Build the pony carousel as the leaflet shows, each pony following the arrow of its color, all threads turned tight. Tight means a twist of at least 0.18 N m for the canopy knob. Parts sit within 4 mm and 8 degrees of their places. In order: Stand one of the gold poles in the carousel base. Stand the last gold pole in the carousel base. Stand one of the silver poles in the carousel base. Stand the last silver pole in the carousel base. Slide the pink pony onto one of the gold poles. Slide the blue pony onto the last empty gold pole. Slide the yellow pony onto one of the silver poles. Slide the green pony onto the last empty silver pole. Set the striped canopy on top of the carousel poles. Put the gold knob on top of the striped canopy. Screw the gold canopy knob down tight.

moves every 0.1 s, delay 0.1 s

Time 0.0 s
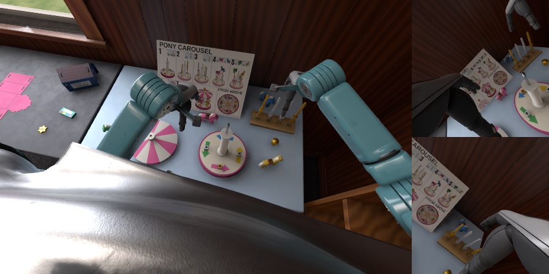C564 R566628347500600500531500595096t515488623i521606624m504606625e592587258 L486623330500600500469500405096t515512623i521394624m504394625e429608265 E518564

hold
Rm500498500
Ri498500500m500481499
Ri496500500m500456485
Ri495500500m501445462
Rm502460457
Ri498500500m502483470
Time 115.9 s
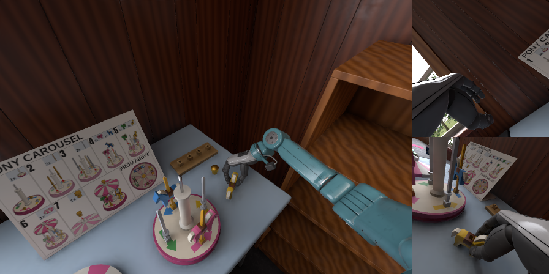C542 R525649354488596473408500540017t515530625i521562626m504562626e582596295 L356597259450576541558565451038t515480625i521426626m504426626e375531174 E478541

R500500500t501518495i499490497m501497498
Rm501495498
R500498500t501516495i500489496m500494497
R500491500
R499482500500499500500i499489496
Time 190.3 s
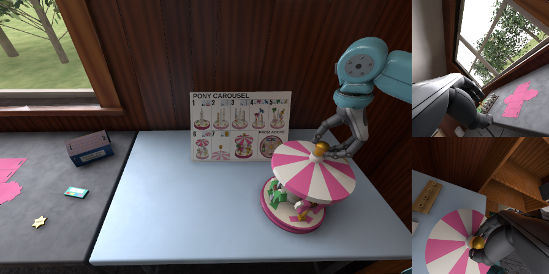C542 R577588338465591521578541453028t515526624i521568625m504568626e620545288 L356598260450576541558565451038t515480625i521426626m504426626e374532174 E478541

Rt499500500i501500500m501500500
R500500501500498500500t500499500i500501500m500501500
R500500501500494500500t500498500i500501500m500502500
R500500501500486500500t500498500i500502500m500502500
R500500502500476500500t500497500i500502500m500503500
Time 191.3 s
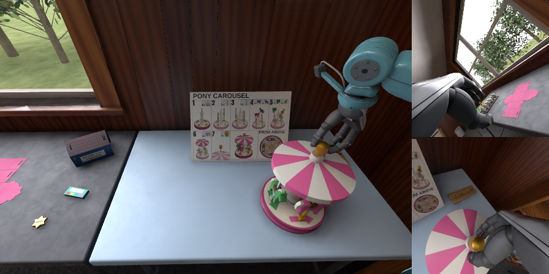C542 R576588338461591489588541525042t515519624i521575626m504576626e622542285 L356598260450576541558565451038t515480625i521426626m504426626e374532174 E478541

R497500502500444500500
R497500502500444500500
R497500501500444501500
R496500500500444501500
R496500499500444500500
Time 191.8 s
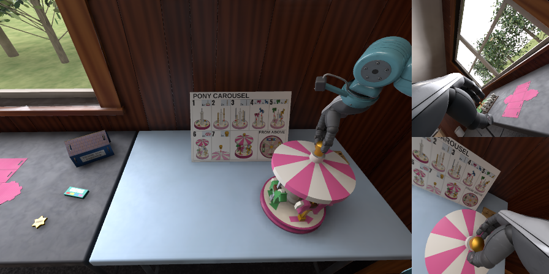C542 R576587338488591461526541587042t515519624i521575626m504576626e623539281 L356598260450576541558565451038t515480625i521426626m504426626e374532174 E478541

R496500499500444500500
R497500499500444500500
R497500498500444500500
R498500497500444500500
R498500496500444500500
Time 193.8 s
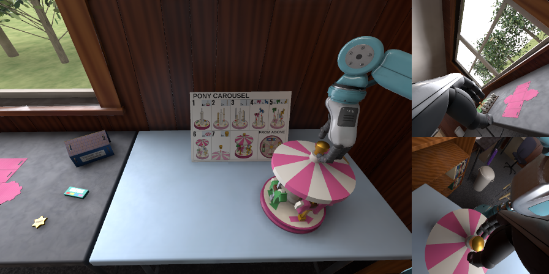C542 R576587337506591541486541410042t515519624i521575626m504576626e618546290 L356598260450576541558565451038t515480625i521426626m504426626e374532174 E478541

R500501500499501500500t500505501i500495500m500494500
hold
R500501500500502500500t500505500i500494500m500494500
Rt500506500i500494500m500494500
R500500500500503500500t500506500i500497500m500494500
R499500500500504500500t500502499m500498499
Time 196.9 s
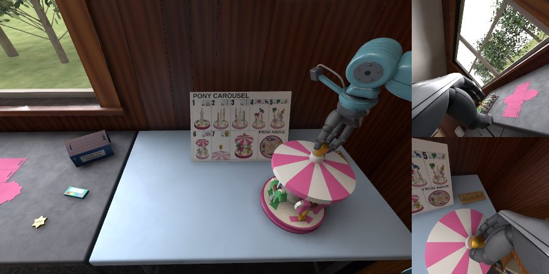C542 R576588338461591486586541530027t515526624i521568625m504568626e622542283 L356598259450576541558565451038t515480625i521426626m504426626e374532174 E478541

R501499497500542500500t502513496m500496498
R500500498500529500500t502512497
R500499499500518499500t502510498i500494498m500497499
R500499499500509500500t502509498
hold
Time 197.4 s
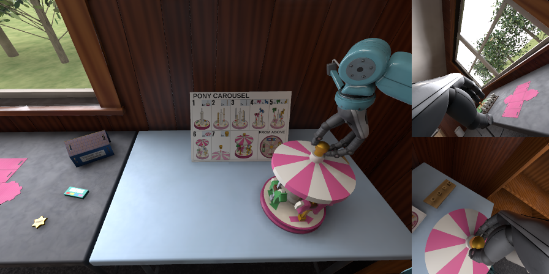C542 R577588338461591513587541471027t515526624i521568625m504568625e620545287 L356598260450576541558565451038t515480625i521426626m504426626e374532174 E478541

hold
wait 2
Rt501505499i499497499m500498499
R501499500500499500500t500499500i500500501m500499500
R501499500500496499500i500501500m500501500
R500499501500491499500t500499500i500501500m500502500
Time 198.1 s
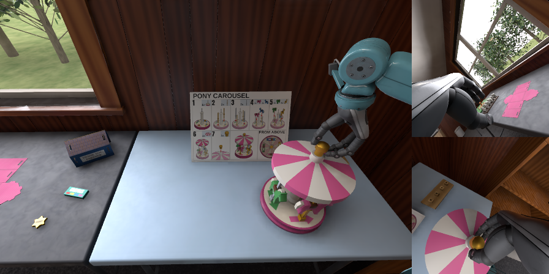C542 R577588338461591513586541470030t515524624i521569626m504568625e620545287 L356598260450576541558565451038t515480625i521426626m504426626e374532174 E478541

R500500501499481498500t500499500i500502500m500503500
R500500502499471498500t500498500i500503500m500503500
R499500502500459497500t500494500i500505500m500505500
R498500503501449496500t500495500
R498500502501445496500t500497500
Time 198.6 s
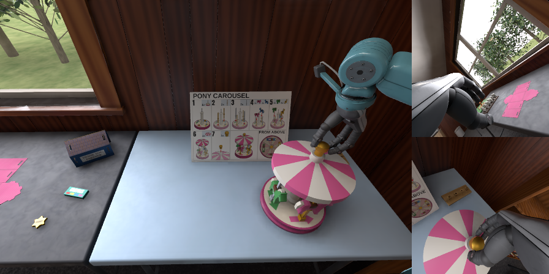C542 R576588338464593494592537516039t515520624i521574625m504574625e621544286 L356598260450576541558565451038t515480625i521426626m504426626e374532174 E478541

R497500502502444496500
R497500501503444497500
R497500500504444498500
R498499499504444498500
R498499499504444499500
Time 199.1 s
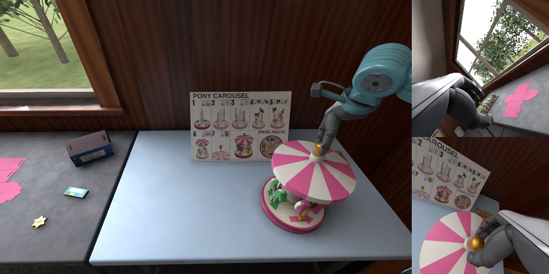C542 R576588338489596473537529588042t515518624i521575625m504575625e624537278 L356598260450576541558565451038t515480625i521426626m504426626e374532174 E478541

R498500499504444500500e505486481
R498500499504445502500
R499499498504445503500
R500500498504444503500
R500500498504444503500
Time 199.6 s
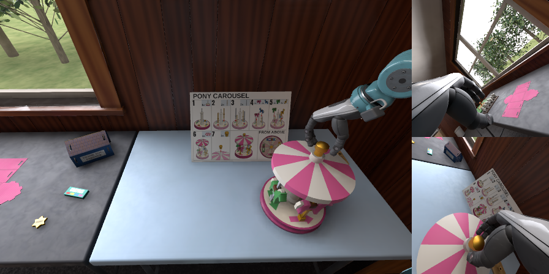C542 R576588337512598481445522580042t515518624i521575625m504575625e627530270 L356598260450576541558565451038t515480625i521426626m504426626e374532174 E478541

R500500499503444504500
R501500499502443505500
R501500499501443505500
R501500499500444505500
R501500499499444504500
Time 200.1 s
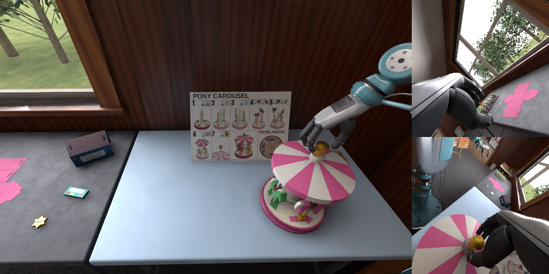C542 R576588337513599500401513496042t515518624i521575625m504575625e625537277 L356598260450576541558565451038t515480625i521426626m504426626e374532174 E478541

R502501500498443504500
R502501501497446503500
R501500501497458502500
R500500500498470500500e485507519
R500500500499477500500e491494512
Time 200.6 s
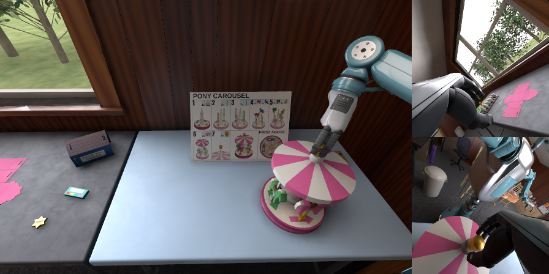C542 R577588338503600504439505421042t515518624i521575625m504575625e615550294 L356598260450576541558565451038t515480625i521426626m504426626e374532174 E478541

R501500501499479500500e493486510
R501500501499479500500e493481510
R500500500498478500500e493476509
R500500500498477500500e491476510
R501500501498477500500e490478510
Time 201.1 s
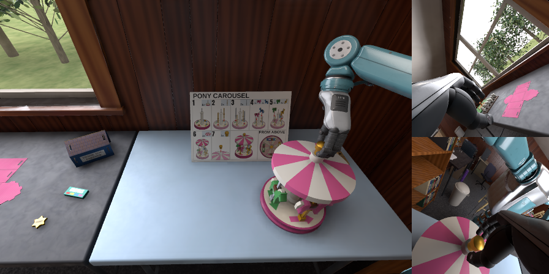C542 R577588338501600502475502403042t515518624i521575625m504575625e611542300 L356598259450576541558565451038t515480625i521426626m504426626e374532174 E478541

R501500501498479500500e490481508 Le500500500
R501500500499483500500e493486506
R500501500499490500500
hold
hold
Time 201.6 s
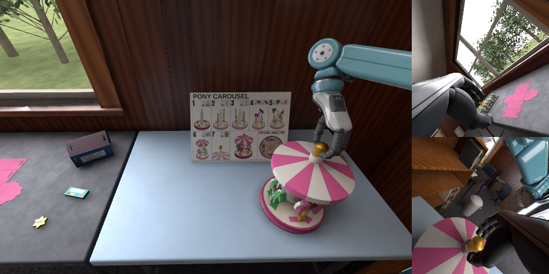C542 R577589338500600500504500400042t515518624i521575625m504575625e607535304 L356599260450576541558565451038t515480625i521426626m504426626e374532175 E478541

hold
Rt500505500i500496500m501496500
R500500499t500506500i500495500m501495500
Ri500495500m500495500
Rt500505500i500495500m500495500
Rt500504500i500495500m500495500
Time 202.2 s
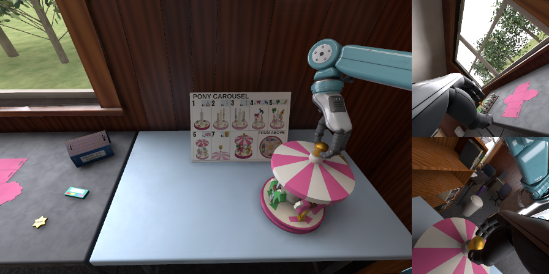C542 R577589338500600500504500400032t515523624i521571626m504571625e607535304 L356599260450576541558565451038t515480625i521426626m504426626e374532175 E478541

Rt500504500i500495500m500495500
Rt500502499i500498499m500499499
R500501500t501514496i499491497m500495498
R500502501t502526491i499484494m500492496
R500502500t503531488i499480493m500489496
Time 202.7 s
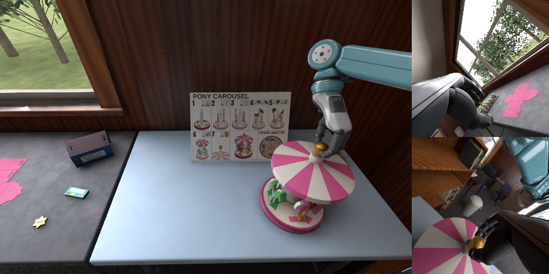C542 R577589338500600500503500400025t515527624i521566625m504567625e607535304 L356599260450576541558565451038t515480625i521426626m504426626e374532175 E478541

R500502500t502522493i499485496m501492498
Rt502524492i499484495m501492497
Rt502528490i499482494m501491497
R500503500t503530488i499481493m500490496
hold
R500502500
R500502500500501500500
R500502500500504500500
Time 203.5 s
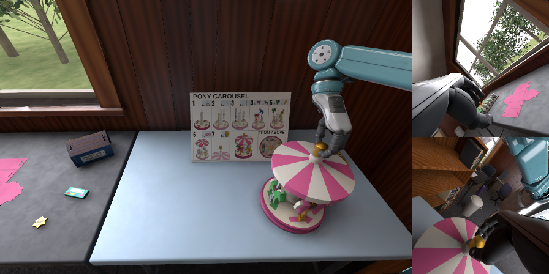C542 R577589338500600500503500400023t516528624i522566625m504566625e607535304 L356599260450576541558565451038t515480625i521426626m504426626e374532175 E478541

R500502500500509500500
R500502500500515500500
R500503500500518500500
R500502500500520500500
R500502500500521500500
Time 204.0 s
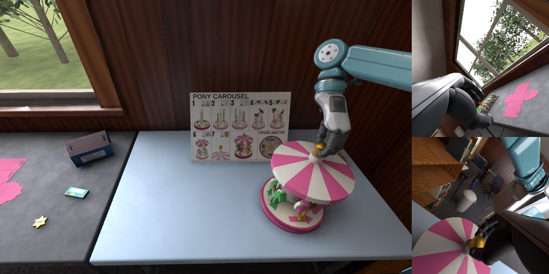C542 R577589338500600500485500401023t515528624i522566625m504567625e608536302 L356599260450576541558565451038t515480625i521426626m504426626e374532175 E478541

R500502500500521500500
R500502500500520500500
R499503500500520500500
R499503500500518500500
R500502500500511500500
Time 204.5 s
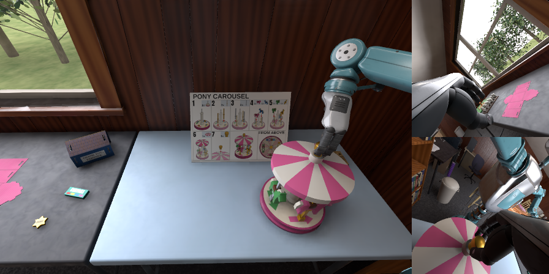C542 R577589338500600500451500413023t515528624i522566625m504567625e612538298 L356599260450576541558565451038t515480625i521426626m504426626e374532175 E478541

R500502500500505500500
hold
R499502501
hold
R499503501500502500500
R499503500500506500500
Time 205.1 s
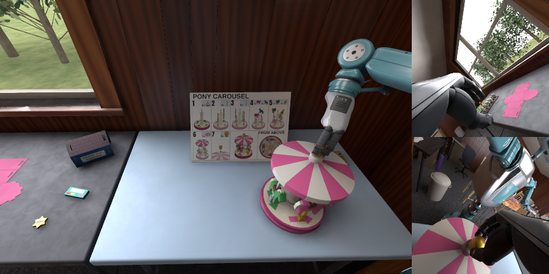C542 R577589338500600499443500418023t514528624i522565625m504567625e614538296 L356599260450576541558565451038t515480625i521426626m504426626e374532175 E478541

R499502500500510500500
R499502500500513500500
R499502500500514500500
R499502500500514500500t507529489m501489496
R499502501500514500500
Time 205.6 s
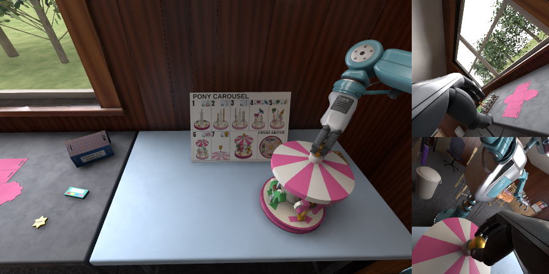C542 R577589338500600500430500429023t513528623i522565625m504567625e616539293 L356599260450576541558565451038t515480625i521426626m504426626e374532175 E478541

R499502501500515500500
R499502500500515500500
R499503500500515500500
R499503500500514500500
R499502500500514500500
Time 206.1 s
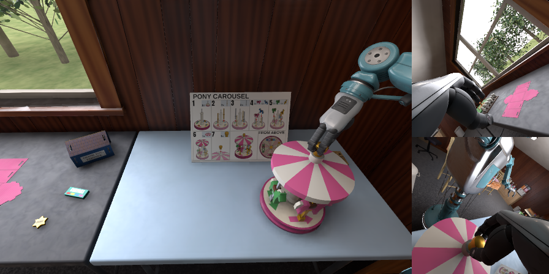C542 R577589337500600500414500449023t514528624i522565625m504567625e620541288 L356599260450576541558565451038t515480625i521426626m504426626e374532175 E478541

R499502500500514500500
R499502500500515500500
R499503500500515500500t508530488
R499503501500515500500
R499502501500514500500
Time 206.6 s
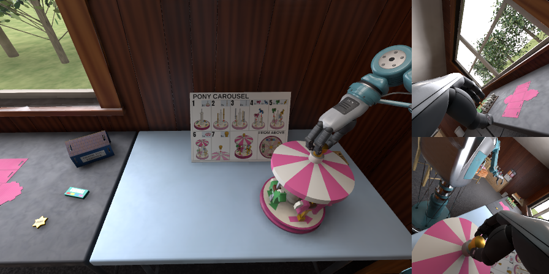C542 R576589337500600500404500471023t514528624i522565625m504567625e623543282 L356599260450576541558565451038t515480625i521426626m504426626e374532175 E478541

R499502500500514500500
R499502500500515500500
R499502501500515500500
R499502501500512501500
R499503501500509501500
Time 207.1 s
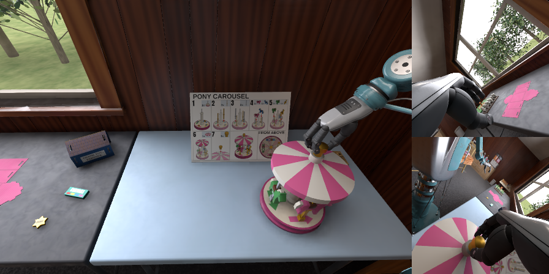C542 R576589337500600500400500495023t512528624i523564625m504567625e625544277 L356599260450576541558565451038t515480625i521426626m504426626e374532175 E478541

R500502501500507500500t511530488
R500502501500506500500
R499503501500506500500t513530488
R499502501500506500500
R500502501500506500500
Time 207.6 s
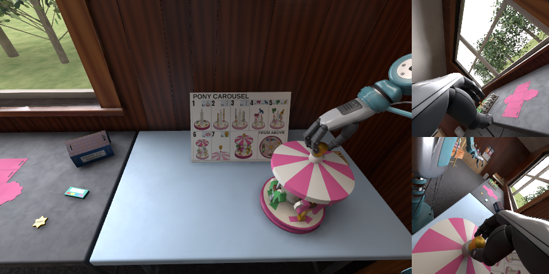C542 R576589337499600500400499506023t512528623i523564624m505567625e626545274 L356599260450576541558565451038t515480625i521426626m504426626e374532175 E478541

R500500501500498500500
Rt514531488
hold
hold
R500501500
Rt508518495i498490497m500494498
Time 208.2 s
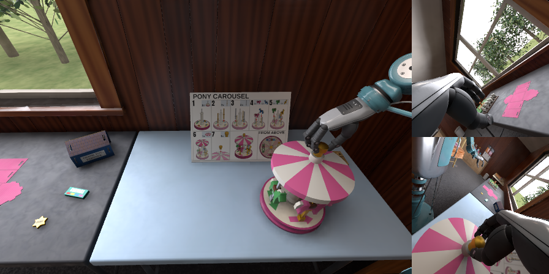C542 R576589337500600500400500505023t513528624i523564625m505567625e626545274 L356599260450576541558565451038t515480625i521426626m504426626e374532175 E478541

Rt501502500i500499500m500499500
Rt500499500i500501500m500501500
Rt500499500i500502500m500501500
R500501501500501500500t501499500i500502500m500502500
Rt501498500i500502500m500503500
R500500500t501491500i500509500m500508500
Rt502489500i499513500m500509500
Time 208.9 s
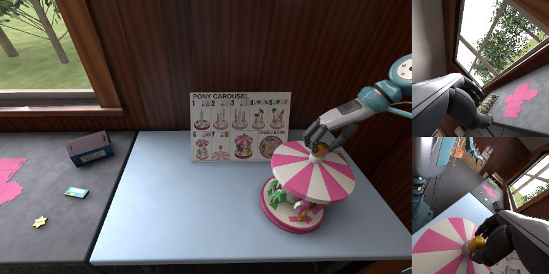C542 R576589337500600500400500506029t513525624i523567625m504570625e626545273 L356599260450576541558565451038t515480625i521426626m504426626e374532175 E478541

Rt501492500i498509500m500506500
Rt501497500
hold
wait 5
R500499500
hold
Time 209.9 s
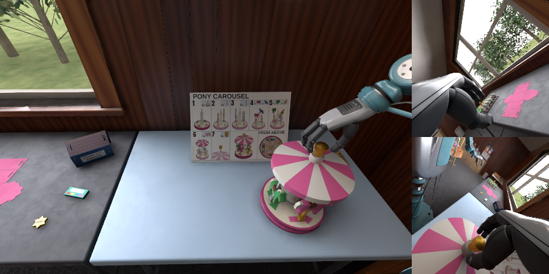C542 R576589337500600500400500506049t515515624i521579625m504578625e626545273 L356599260450576541558565451038t515480625i521426626m504426626e374532175 E478541

R500496500
R500488500
R499480497
R497476491
R494476479
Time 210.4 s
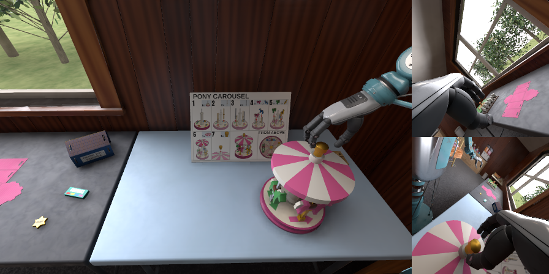C542 R576583336500600500400499507049t515515624i521579625m504578625e626545273 L356599260450576541558565451038t515480625i521426626m504426626e374532175 E478541

R490476464
R489477454
R489479453e505510474
R490484460e503511479
R493489472
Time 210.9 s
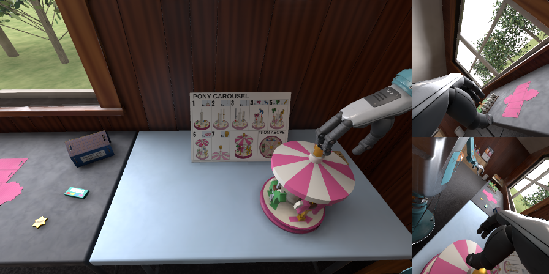C542 R571571317500600501400500507049t515515624i521579625m504578625e629547263 L356599260450576541558565451038t515480625i521426626m504426626e374532175 E478541

R496494483
hold
hold
R500500500
hold
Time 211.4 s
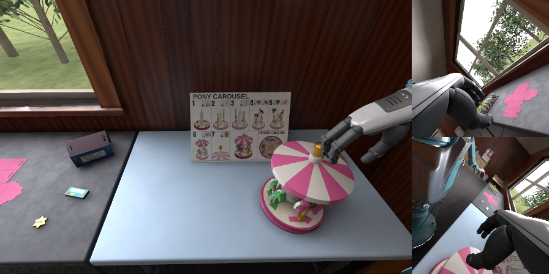C542 R569570310500600500400500507049t515515624i521579625m504578625e630550258 L356599260450576541558565451038t515480625i521426626m504426626e374533175 E478541

hold
hold
hold
hold
hold
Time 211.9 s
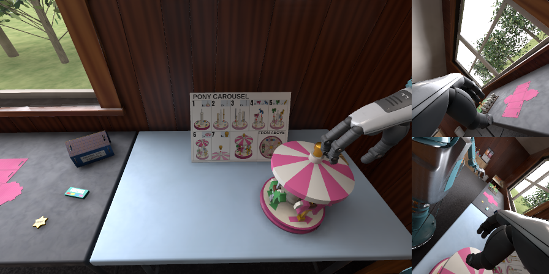C542 R569570310500600500400500506049t515515624i521579625m504578625e630550258 L356599260450576541558565451038t515480625i521426626m504426626e374533175 E478541

hold
hold
hold
hold
hold
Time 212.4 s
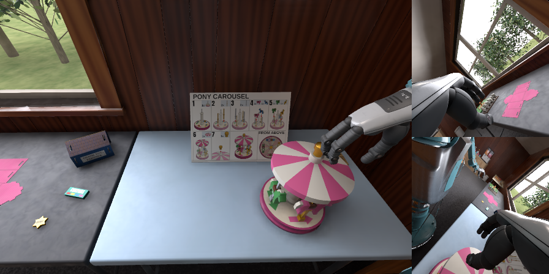C542 R569570310500600500400500506049t515515624i521579625m504578625e630550258 L356599260450576541558565451038t515480625i521426626m504426626e374533175 E478541

done
